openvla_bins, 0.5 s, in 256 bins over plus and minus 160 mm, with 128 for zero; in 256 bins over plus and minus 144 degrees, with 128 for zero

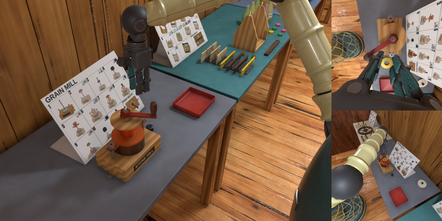R -90 -85 1019, -1 78 63, -58 -52 63, 27. Base. Camera 903, 0 -77 -63

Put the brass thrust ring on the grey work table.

188 153 189 128 128 128 0 128 128 128
